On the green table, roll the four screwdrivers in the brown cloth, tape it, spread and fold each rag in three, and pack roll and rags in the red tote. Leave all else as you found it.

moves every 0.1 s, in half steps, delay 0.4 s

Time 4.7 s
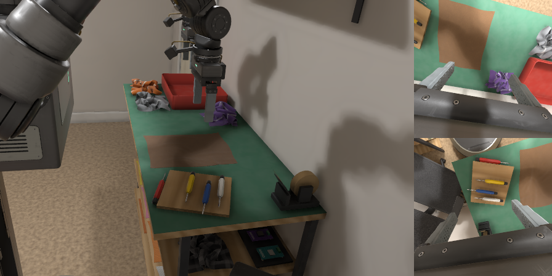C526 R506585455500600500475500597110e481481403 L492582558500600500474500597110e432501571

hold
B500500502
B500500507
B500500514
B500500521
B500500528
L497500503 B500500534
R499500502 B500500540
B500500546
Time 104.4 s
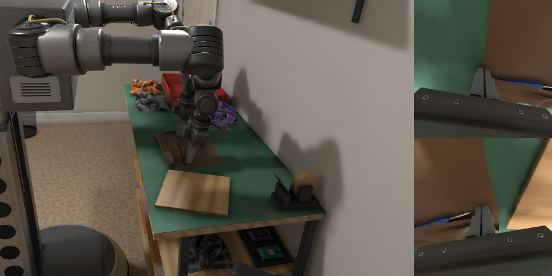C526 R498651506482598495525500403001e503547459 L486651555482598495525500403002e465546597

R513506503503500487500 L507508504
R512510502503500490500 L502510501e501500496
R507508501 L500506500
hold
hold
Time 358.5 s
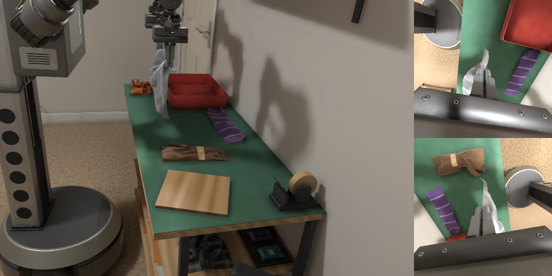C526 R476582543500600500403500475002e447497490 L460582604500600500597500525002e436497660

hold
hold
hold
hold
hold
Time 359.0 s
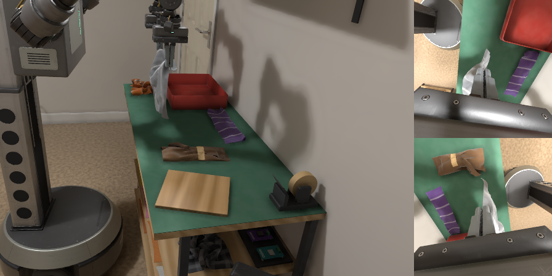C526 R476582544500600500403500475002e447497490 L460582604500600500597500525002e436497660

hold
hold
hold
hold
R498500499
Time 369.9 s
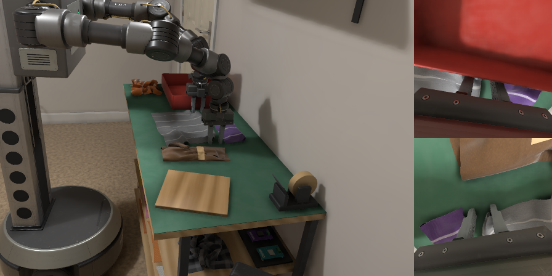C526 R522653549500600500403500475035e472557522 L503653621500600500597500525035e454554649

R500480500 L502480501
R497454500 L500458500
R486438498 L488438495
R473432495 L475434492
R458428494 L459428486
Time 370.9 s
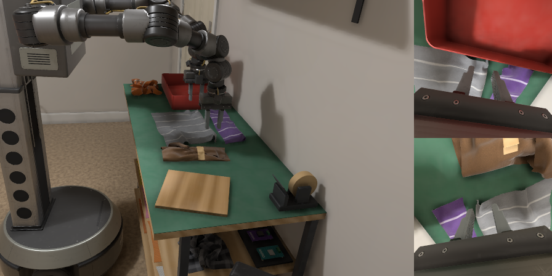C526 R518638548500600500403500475035e471545515 L499638620500600500597500525036e454544655

R442482491e486478464 L443482481
R479496498e495490490
R499502502
hold
hold
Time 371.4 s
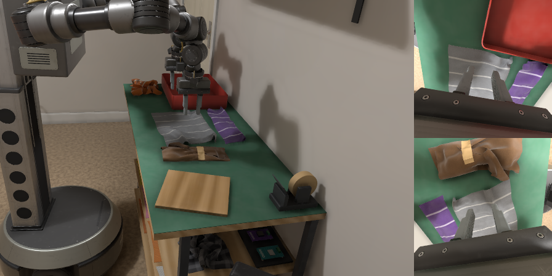C526 R496623544501600500403501475035e466533496 L478623613501600500597499525036e451532663

hold
R496498499 L496498499
L497498497
hold
hold
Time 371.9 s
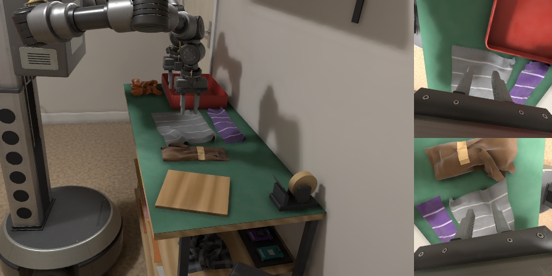C526 R495623544500600500403500475035e466532495 L477623612500600500597500525036e451532663

hold
R498528496 L490528502
R498556496500500500497 L480556502
R500570494 L476568503
R500570494500500500496 L479568503
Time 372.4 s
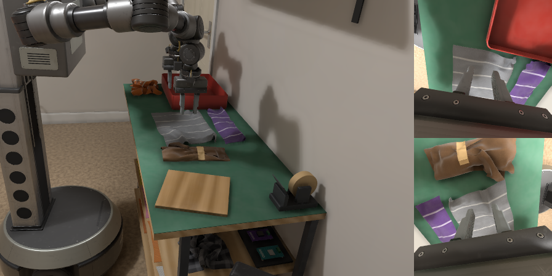C526 R495623544500600500403500475035e466532495 L477623612500600500597500525036e451532663

R498566493 L480564502
R498558496 L482558500
R498552499 L489554501
R498546499e504526508 L494548500
R500536500 L499538502
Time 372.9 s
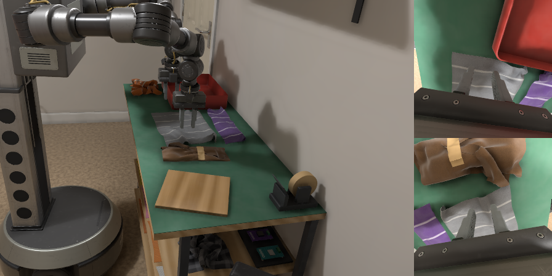C526 R494638543500600500403500475031e467541495 L472638613500600500597500525036e452541664

R500530500 L499530502
R500522500 L499522502e501510496
R500514500 L500516500
hold
L500504500500500500497
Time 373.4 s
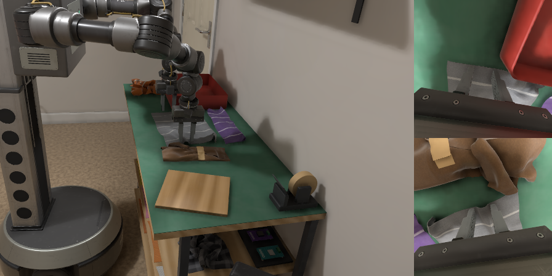C526 R494650542500600500403500475031e469549496 L470650613500600500597500525036e453551664

hold
hold
hold
hold
R500502500500500500495 L503504500500500500495
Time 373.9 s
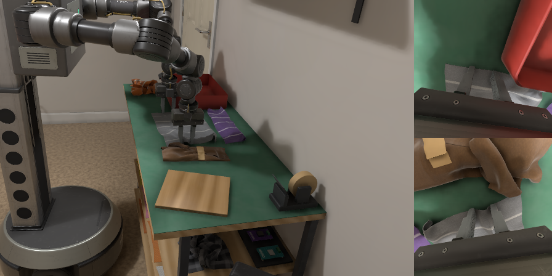C526 R494653542500600500403500475031e469552497 L470653613500600500597500525033e453553663

R503502500500500500490 L504502501500500500490
R504502501500500500490 L504502501
R506502502500500500497 L506504502500500500496
R506502502 L506502502
R506502502500502500495 L506502502500500500496
R507502501 L509504502
R507502501500500500497 L506502502500500500495
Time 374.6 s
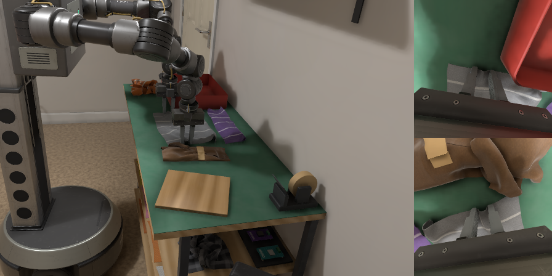C526 R494653542500600500403500474021e469552497 L470653613500600500597500525023e453553663

L506502502
R506502502500500500496 L506504502500500500497
R507502501 L507502504
R507502501 L506502502500498500497
R507502501 L509504502
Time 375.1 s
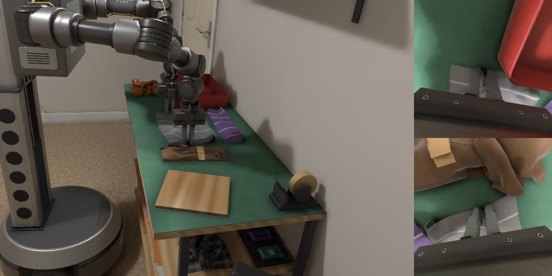C526 R496653543500600500403500475012e469552498 L472653613500600500597500525012e453553663

R507502501 L507502501500500500504
hold
hold
hold
R503502503500500500495 L502504501501500498495
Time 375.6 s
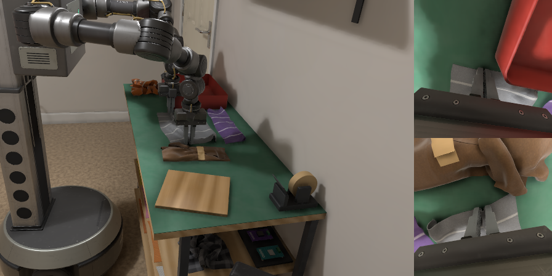C526 R497653543500600500403500475011e469552499 L473653614500600500597500526002e453553663

hold
R502502501
hold
hold
hold
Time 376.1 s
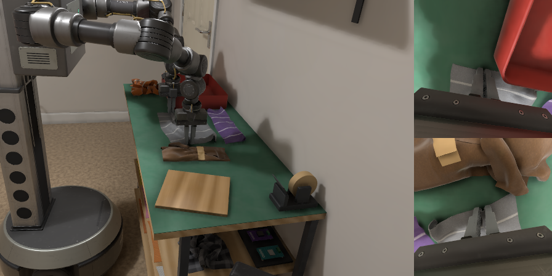C526 R497653543500600500403500475010e469552499 L473653614500600500597500525003e453553663

R503486500 L503486503
R504470501 L507468504
R509462502501500498500 L512460505
R510462503 L515462504500500497500
R516464503501500496500 L520466507501500496500
R520470504 L528468508501500496500
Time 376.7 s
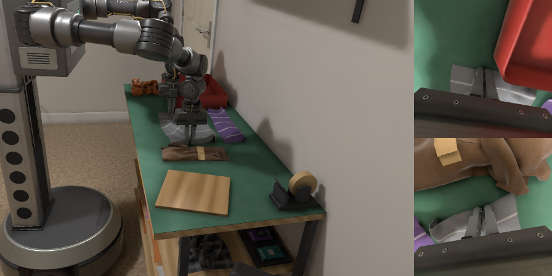C526 R497652543500600500403500475010e469551499 L474652614500600500597500525002e453552663

R527474505501500496500 L532474509501500496500
R532478509501500493500 L535480508502500494500
R533484510501500493500 L538486511502500494500
R532488509501500496500 L536488510501500496500e499486492
R522494505e501492508 L523494507
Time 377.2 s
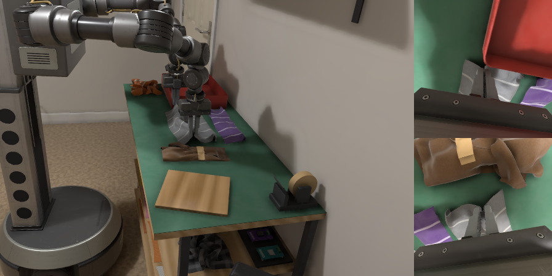C526 R501642544502600501403502475010e469546498 L478642615503600501597497525002e453545664

R509498502500500497500e500492506 L509498502
hold
R498498499500500500500
R498500499
hold
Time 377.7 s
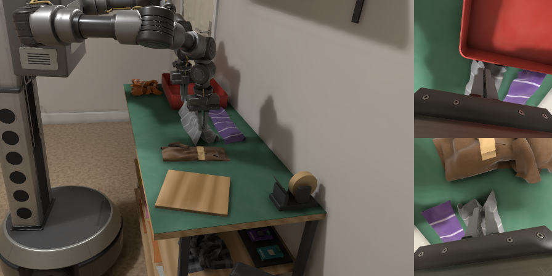C526 R509639546506600502403506475010e469544502 L487638618506600502597493525002e453542663

hold
hold
R500500500 L500500503
R502500501
L502500501
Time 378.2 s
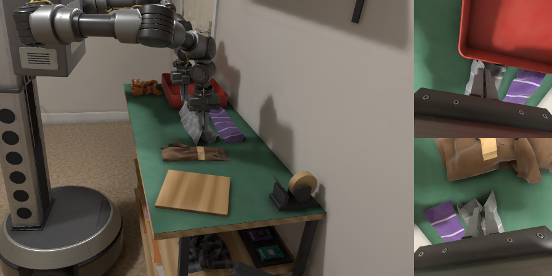C526 R509638546507600502403507475010e469543502 L487638618506600502597493525002e453542662

hold
hold
hold
R515504504501500496500 L515504504501500496500
R530508507502500491500 L532508509502500491500
R536512510503500490500 L538512511502500488500
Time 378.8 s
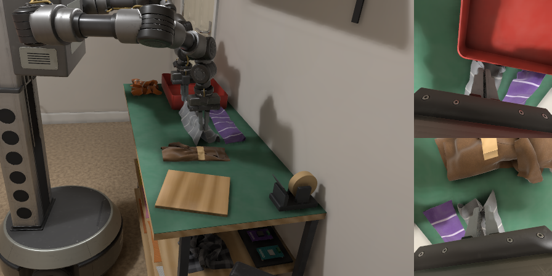C526 R509638546507600502403507475010e469543502 L488639618506600502597493525002e453542663

R535516508503500490500 L535514511502500488500
R530520507503500487500 L532518509505500488500
R526522506503500487500 L529522506503500487500
R525526505503500487500 L525526505503500487500
R522530505502500488500 L520530507502500488500
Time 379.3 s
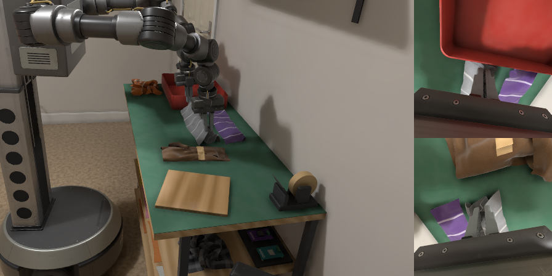C526 R514640547511599503404512475010e470545503 L493640619511599503596488525002e453543662

R516532506502500491500 L516534506503500490500
R512530505502500494500 L512532505502500491500
R507518501501500496500 L507518501
R501506498
hold
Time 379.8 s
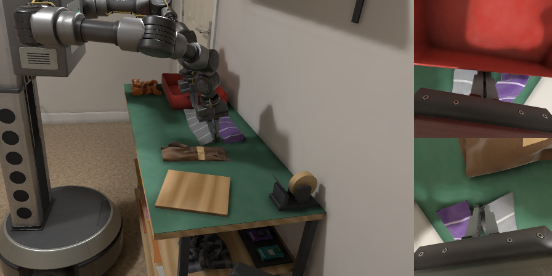C526 R522647549523597506406523475009e470550504 L500647622522597506594477525002e454548660

L499500502
hold
hold
R503498503501500498510 L506498502501500498512
R506498502501500496514 L512496502503500497522
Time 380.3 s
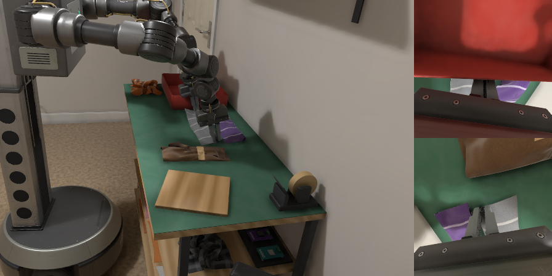C526 R523651549525597506407526476009e470554504 L502651622525597506593474525002e454552660

R509498502501500496500 L513496503501500496500
R512498502501500496512 L512496502501500496523
R510496503501500496500 L510496503502500494500
R507498504501500496500 L509498502
R509498502 L507500501500500497500
R507496501 L506496500
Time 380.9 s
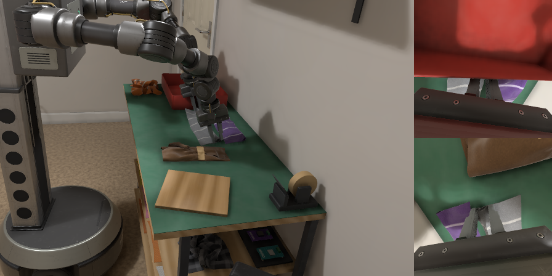C526 R524650550527596507407528476023e470554504 L504650622527596507593472524019e454552660

R502482501 L500482500
R493466499 L493466499e498468506
R483454496499500502500e496460486 L486454498500500503500
R477448493499500504500 L480450496499500507500
R472444492498500512500 L477446493497500510500
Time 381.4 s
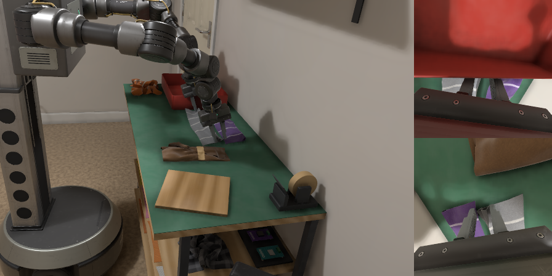C526 R526650550529595508408530476028e470554504 L506650623530595508592469524028e454551659

R468444491497500516500 L474446494496500515500
R467442493496500517500 L472442492496500517500
R467444493494500516500 L471444491496500517500
R478464495497500510500 L481464494
R491486498 L493488499499500504500
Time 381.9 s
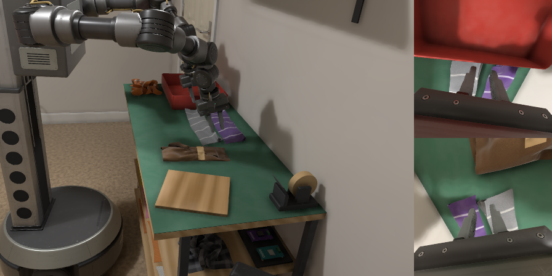C526 R522638549526596507407527476028e469545501 L502638622526596507593473524028e453542661

hold
hold
hold
hold
B500500504
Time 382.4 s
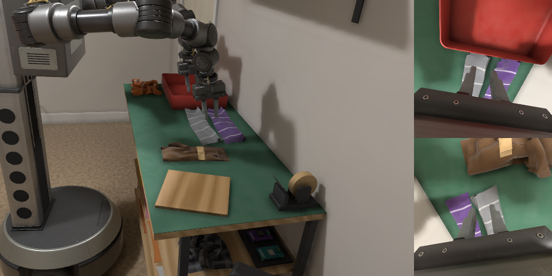C526 R515627547516599504405516475028e468537501 L496627621516599504595484525028e452535663

B500500514
B500500530
R500500506499500502500 L499500504 B500500545
B500500557
L498500506 B500500565
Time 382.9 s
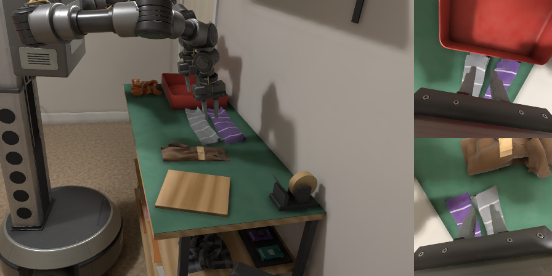C526 R516627548516599504405516475028e468537501 L496627621515599504595484525028e451535663

B500500570
R499500502 B500500572
B500500568
B500500562
R500498497 B500500554
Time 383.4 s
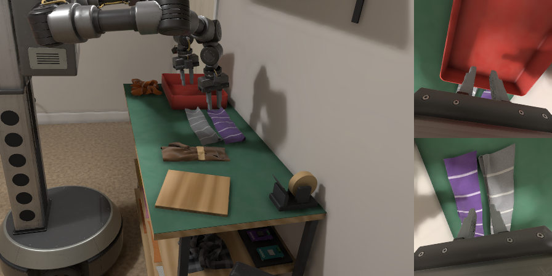C526 R519627573514599506409515461028e481537523 L489628642514599506591484539028e436535679

B500500541
B500500527
R501500496 L503498497 B500500512
R502500494 L504498495
hold
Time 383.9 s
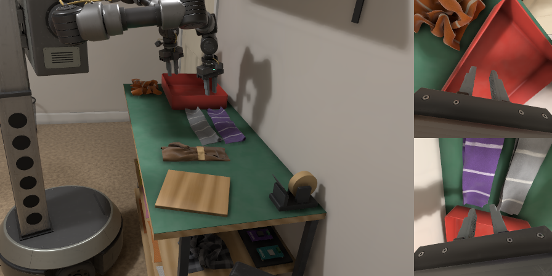C526 R516628617512599509422515439028e491537558 L469628676512599509578484561028e409535698

hold
R499500502 L499500502
hold
hold
hold
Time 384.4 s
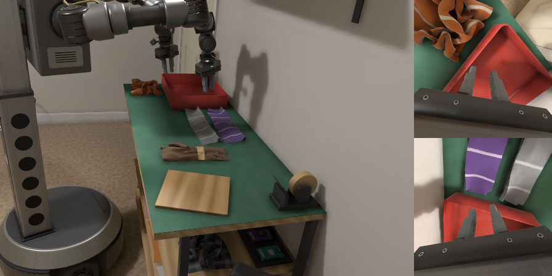C526 R514627627512599510426515434028e493537564 L463627683512599510574484566028e404535700

R463492510502510504507 L486490504502508504505
R427482522505520510514 L472480508504514508509
R409478528507526511500 L465474510505518510500
R410478526505526510520 L465474510507518511505
R410482526505526510500 L467474508507518511500
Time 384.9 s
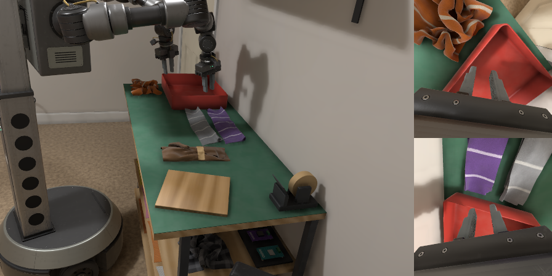C526 R514627627512599510426515434028e493537564 L463627683512599510574484566028e404535700

R411484527507524511503e494494516 L468476510507518511505
R411488527507520511500e492494522 L468476510505518510500
R410490529505516510503 L467476511505518510504
R410496529502514510500 L465476510505518510500e490462494
R410498529502512510503 L467476508507518511505e490454487
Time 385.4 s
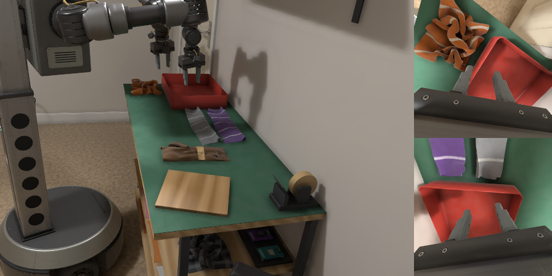C526 R492623633506599513413512452049e492537566 L455621685505599514584488553042e401529701

R411500527504512508500 L468474510507518511500e489458488
R411500527504512508500 L468476510505516510504
R410500529505512510500 L468476510505518510500
R416500528504510508500 L468478510505516510500
R446500517502506507500 L479484506504510508500
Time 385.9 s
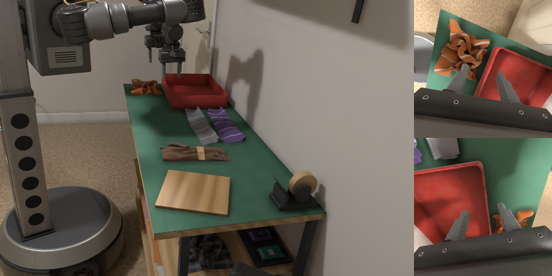C526 R468621641500599517406506467058e489536574 L446615688499598519592494538056e398520700

R481500507500502503503
hold
L501502498500500500500
hold
L500500500
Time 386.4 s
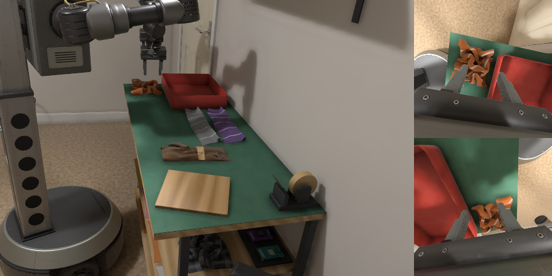C526 R447621647495598520403500476058e484539585 L439609691494597523597500524060e395513700

R498498499
hold
hold
hold
hold
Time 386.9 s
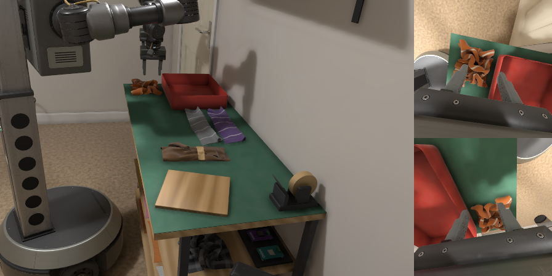C526 R447621648495598520403500476061e484539585 L439609690494597524597500524060e395513700

R502502504503486497496 L499506507496510499497
R505506510502472494493 L501510514492522501500
R507508511502466491500 L500514518492528501496
R505506512502464491497 L500514518490528499494
R504506511504464493500 L500512516490526499500
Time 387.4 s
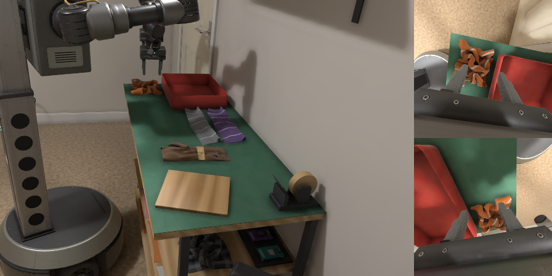C526 R447621647495598520403500475061e484539585 L439609690494597523597500523060e395513700

R505506510502466494497e496494505 L500512516492526501497
R505506510501466493500 L501512517492526501500
R507506511502464491497 L501512517490526499497
R505506512504464493500 L500514518489526501500
R505506510504466493497 L499514517490526502497
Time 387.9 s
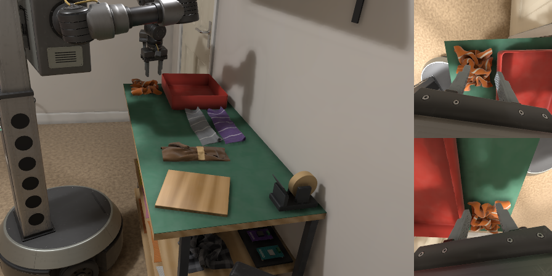C526 R448622650495598521416507446048e484539586 L439613695499599516600502499048e391515706

R505506510502466491500 L500512516492526501500
R505506510502464491497 L500512516490528499497
R505504510504464493500 L499512517490526499500
R505506510502466494497 L499514517490526499497
R507506511501466493500 L501516514492526501500e493526518
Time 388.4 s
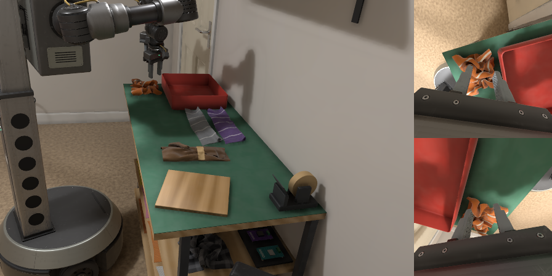C526 R450624653495598521436513424042e483538588 L439616699500600508597502477042e387518712

R504506511502466491497 L501518511492526501500e494532519
R505506512504464493500 L502522510496528499500e497526513
R507510514504464493500 L502526507498528499500e505520504
R507516516504464493500 L502528504498528499500
R507522519502466491496 L503530503498528499497
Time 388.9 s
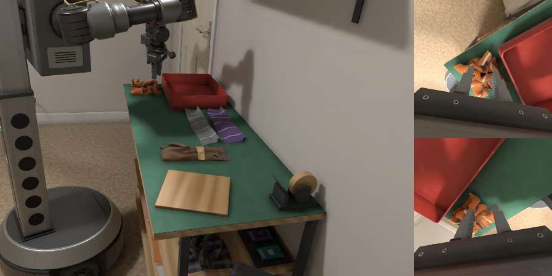C526 R451626656495598521468518407033e482538590 L439620703501600498587498451036e384522716

R508528525502466491500 L503532503500528497500
R507530529502466491500e484508525 L502532501500526497500
R506534526502470494500 L503534500498518499500e507530504
R505538522502476494500 L501538498500510500500e505538507
R503544518501486496500 L500542497e504546508
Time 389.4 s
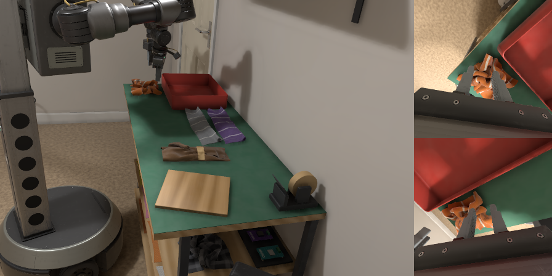C526 R453630660495597522501522402029e480539593 L440628705501600496572496430035e385528718

R500546516 L503540497
R498530509 L501526498
hold
hold
hold
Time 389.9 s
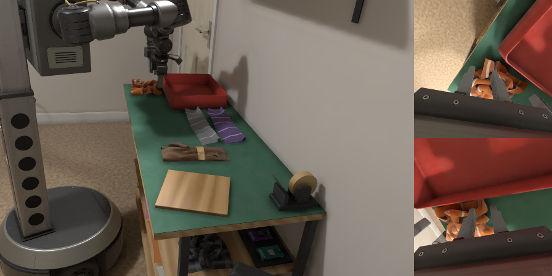C526 R454640667495597522523522405029e476544599 L440638705501600495563496422033e386537719

R500510503 L500512500
R500520506 L502526501
R499524504 L502534501
R499520504 L503532503503500500500
R500516503 L502530501
